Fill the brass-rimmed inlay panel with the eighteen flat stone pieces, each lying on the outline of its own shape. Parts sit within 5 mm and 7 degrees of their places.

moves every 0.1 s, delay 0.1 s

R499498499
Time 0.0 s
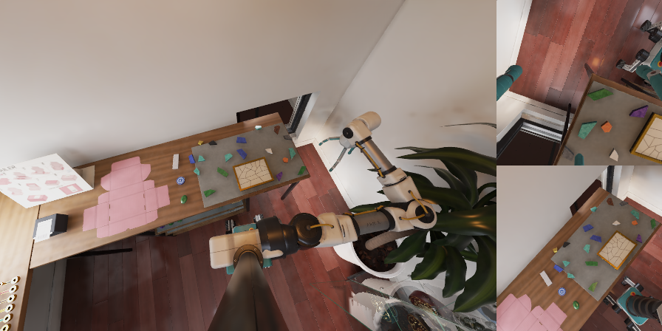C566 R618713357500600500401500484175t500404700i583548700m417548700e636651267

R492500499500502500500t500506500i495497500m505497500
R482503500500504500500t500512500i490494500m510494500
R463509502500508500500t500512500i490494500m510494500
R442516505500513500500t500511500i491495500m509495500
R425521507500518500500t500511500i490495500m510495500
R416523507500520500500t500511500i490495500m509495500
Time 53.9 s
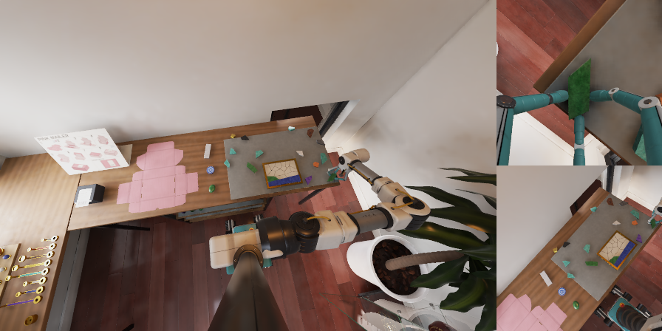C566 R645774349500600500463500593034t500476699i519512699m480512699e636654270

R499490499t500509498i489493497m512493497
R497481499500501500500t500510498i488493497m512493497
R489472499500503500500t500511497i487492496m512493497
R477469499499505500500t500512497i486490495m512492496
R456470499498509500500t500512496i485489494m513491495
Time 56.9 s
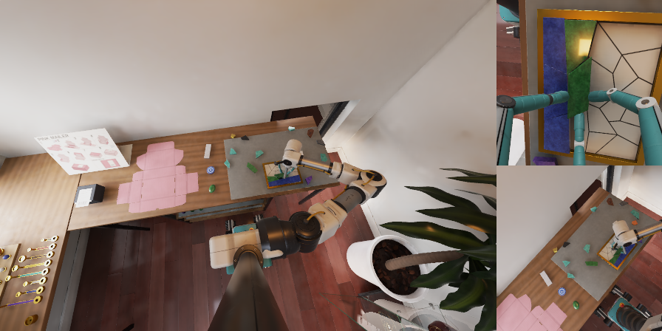C566 R558767349502599486529513595028t500478698i518510699m484509698e624671301

R501501499500499499500
R502503499501497499500
R501504499i480482490m517487493
R500504499
R500504499500499500500
R499505499
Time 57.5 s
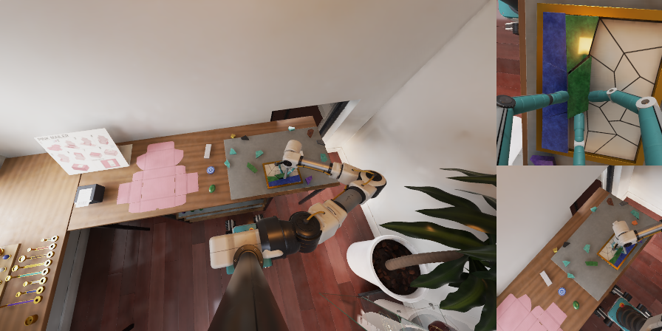C566 R558768349503599487527512596028t500477698i518510698m484509698e623672301

R499503498
R499502497
R499500496m516488494
R499500495t500514496i485486493m512491495
Rt500505499i495495498m504497499
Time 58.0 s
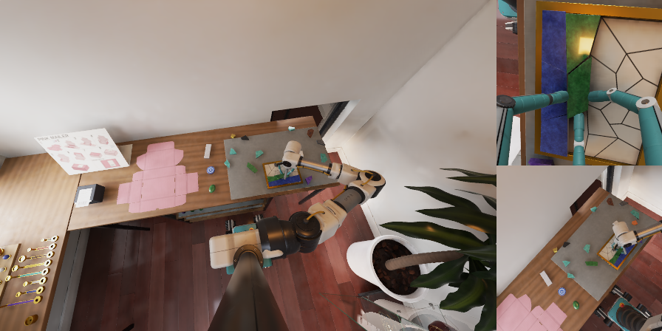C566 R558770349503599487526512596028t500477698i518510698m484509698e623672301

Rt500499500i501500500m499500500
Rt500499500i501501500m499500500
Rt500498500i501501500m499501500
Ri501501500m498501500
Ri502501500
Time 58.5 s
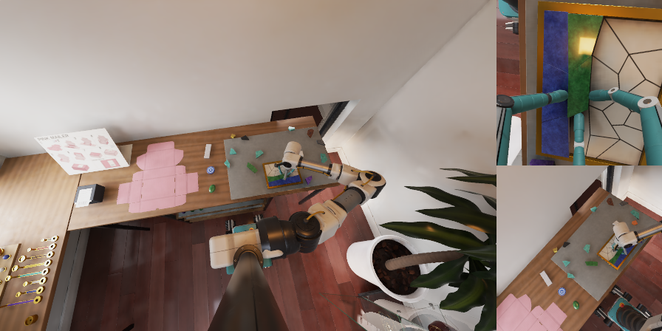C566 R558770348503599487526512596033t500475699i520511699m482510698e624672301

Ri503502500m496502500
Rm496502501
Rt500499501i502501501m496502501
R499497499i501501501
R499489499t500499501
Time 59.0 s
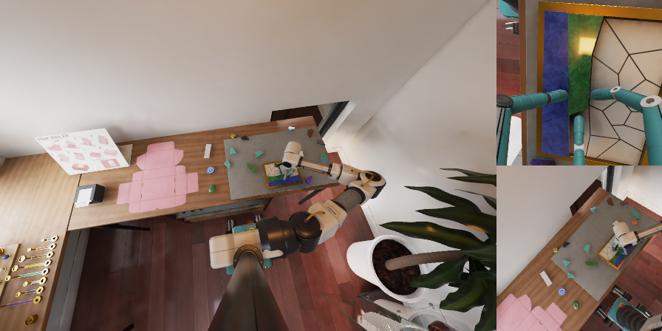C566 R558770348503599487526512596041t500473699i523513699m477513699e624672301

R499481498t500499500m499501500
R499481498
R499487498
hold
hold
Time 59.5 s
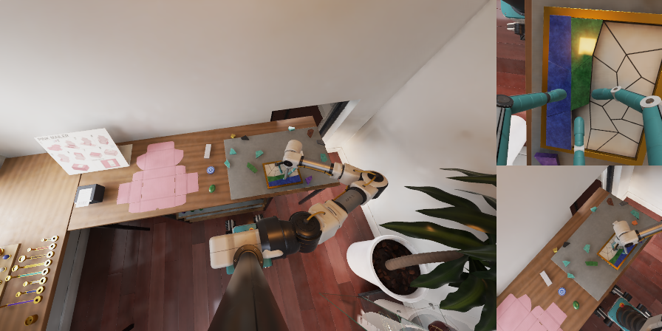C566 R558765348503599487526512596043t500472699i524514700m476514699e624671300

hold
hold
R489493502501499500500t500496500i504502500m497502500e497497506
R477488506502499500500
R456488513503498501500
R439492519504498501500
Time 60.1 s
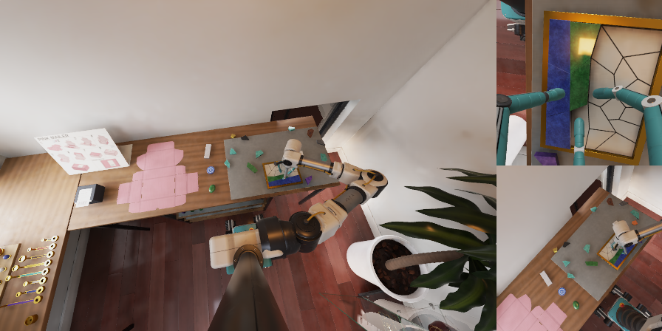C566 R555763349503599488526511596050t500469699i527515700m473515699e622671304

R426496524504497501500
R420498526505497501500
R418499526505497501500e448518549
R417500526506497502500
R418505526506496502500
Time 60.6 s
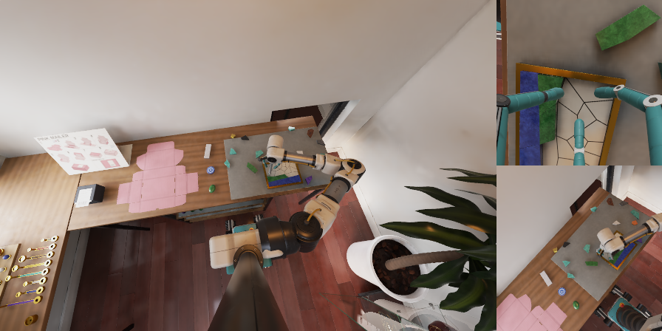C567 R527762359502600493522506597051t500468699i527516700m473516699e604678323

R420511525506496502500
R432516521
R448518515504498501500
R468514508
R484508503
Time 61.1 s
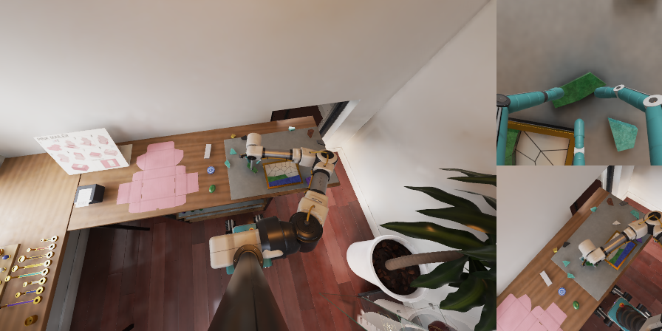C567 R502767369501600499518501598051t500468699i527516700m473516699e585685334

hold
hold
hold
hold
R499506499
R499514498t500503500i498499500m502499500
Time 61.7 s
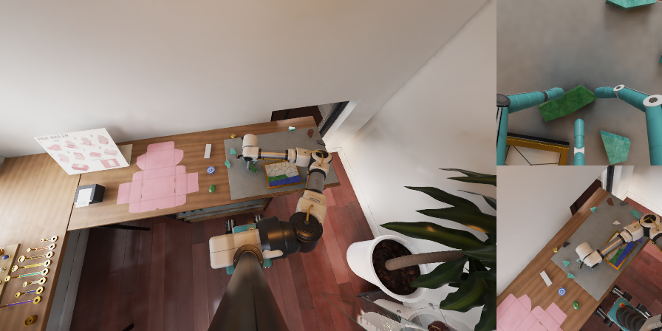C567 R499769369500600500518500598051t500468699i527516700m473516699e583686334

R499517498t500505499i494496498m506497499e499505498
R499515498t500502500i498499500m501499500
R499510499t500504500i496498500m504498500
Rt500504501i497499501m503498501
Ri496498500
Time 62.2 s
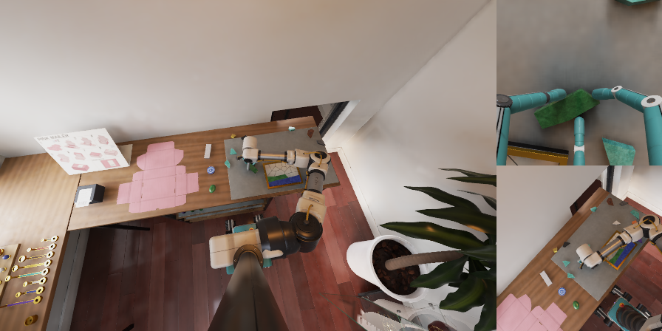C567 R499775369500600500518500598041t500473699i523513699m477513699e583688334

Rt500501500i496497500m504498500
Rt500505498i495497498m506497498
Rt500511496i488493496m513492495
Rt500517495i481489493m520487492
R499497499t500517495i480489493m521486492
R499490498i480489493m521486492
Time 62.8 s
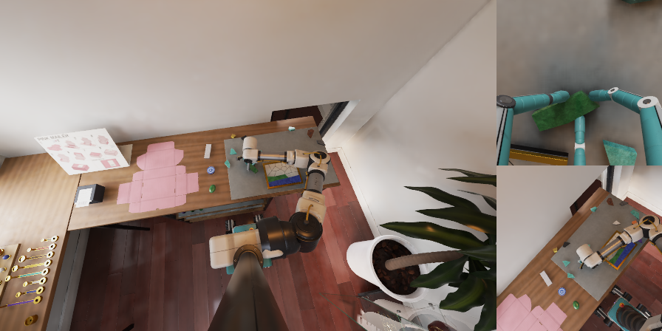C567 R499775369500600500518500598033t500477699i519510699m480513699e583688334

R501481498500499500500t500517495m522485491
R509473496500496500500i480490493
R520469494500492500500m523484491
R539470489500484500500t500518495
R556474484500477500500i480490493
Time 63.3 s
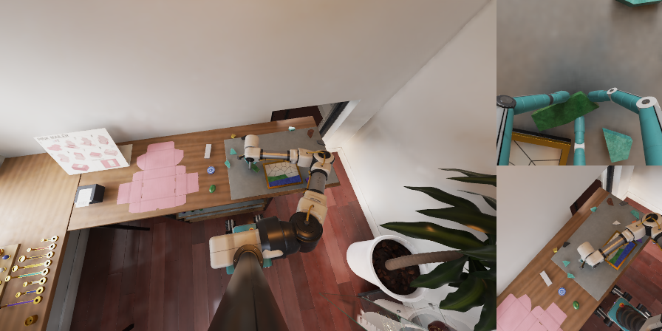C567 R504767368500600500511500599032t500478698i518510698m480512699e589684332

R569481480500471499500
R575487478500469499500e563474459
R577492478500468499500m524483490e561474454
R577496478499468499500e558473450
R577498478499468499500
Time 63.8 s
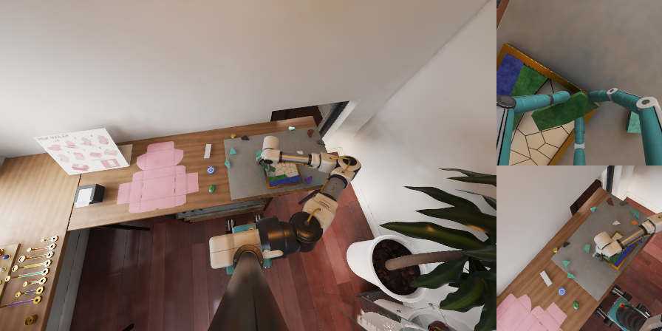C567 R532762361500600501471499596032t500478698i518510698m480512699e611674317

R576501478499468499500
R576504478499468500500
R574509479499468499500
R563512482500473499500
R548514486500479499500
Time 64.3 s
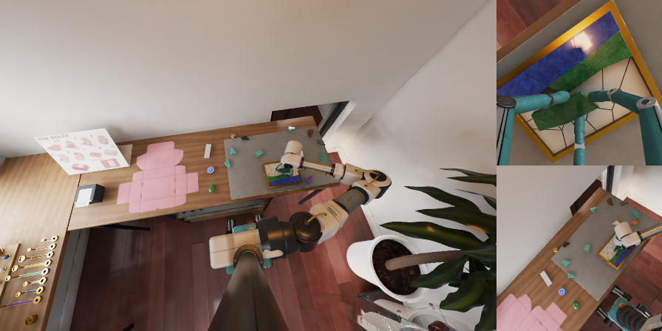C566 R560764353500600500435500576032t500478698i518510698m480512699e627666296

R529511491
Rt500517495i480491493m523482490
hold
hold
hold
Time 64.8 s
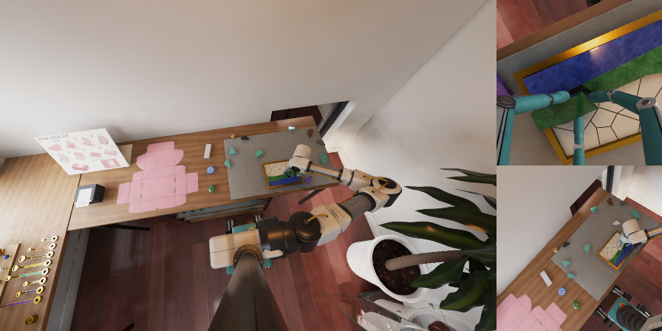C566 R567767351500600500427500569032t500478698i517511698m479511699e629665291

hold
R498498499497497501500
R497498500493495502500
R496497501490494503500
R495497501489494503500
R496499501
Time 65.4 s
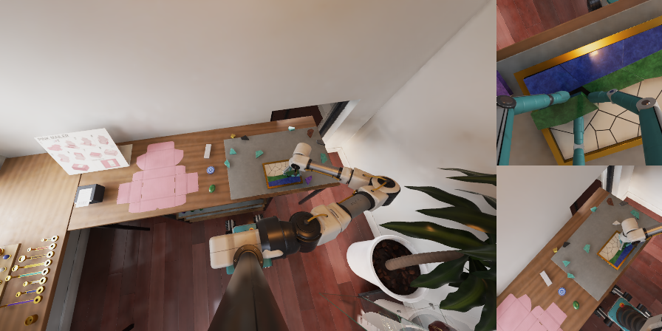C566 R567767351498600493424504565032t500478698i517511698m479511699e628666294

R497502500
R499505499
R500506498
hold
R500502497t499517495i482490493m524484490
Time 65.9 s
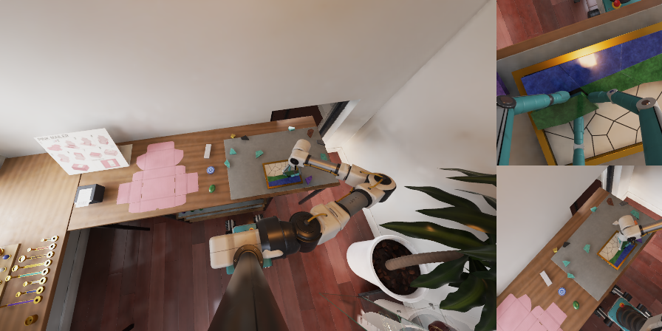C566 R566769351497599487422506563032t500478698i517511698m479511699e627667296

R500500497
R500499495500500500500t499513496i487492495m518488493
R500499496t500504499i495498499m506496498
R499499497t500499500i500501500m499500500
Rt500499500i501501500m499500500
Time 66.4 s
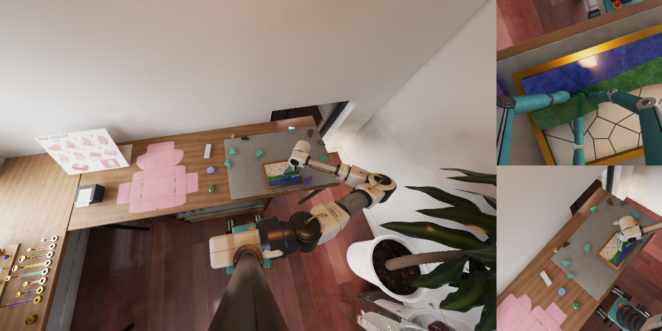C566 R566769350497599487422506563033t500477699i517511699m478512699e627667295

Rt500498500i502501500m499500500
Rt500498500i502501500m499500500
Rt500496500i503502500m498501500
Ri505503500m498502500
Ri505502501
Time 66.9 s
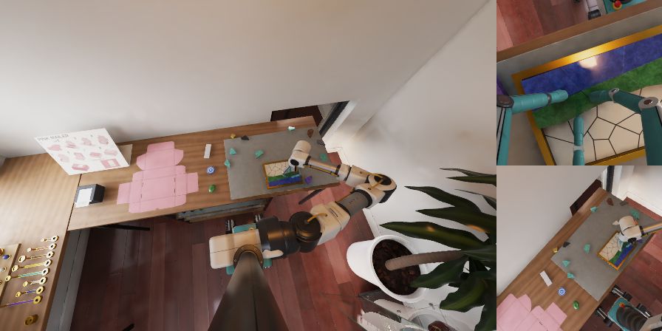C566 R566769350497599487422506563041t500473699i520513699m475513699e627667295

Rt500499501i504501501
Rt500499501
hold
R499498499
R499489499i501500500
R499481498
R499480498
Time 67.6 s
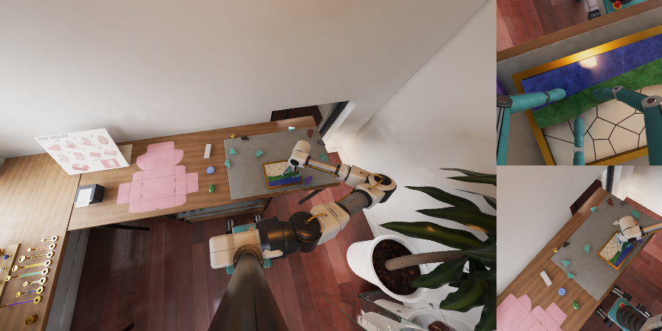C566 R566768350497599487422506563046t500471700i525514700m474514699e628666295

hold
hold
hold
hold
R494494508501497500500t500498500i501501500m499501500
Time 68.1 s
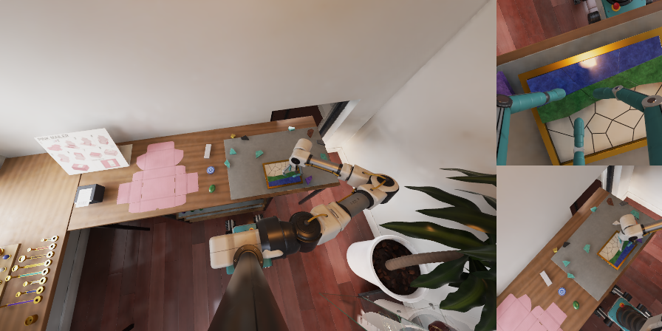C566 R566764349497599487422506563047t500471700i526514700m474514699e628665294

R487490518502494500500
R475490536503488501500i501501500e482504532
R465493552504483501500
R457496563505479501500
R453497568505478501500
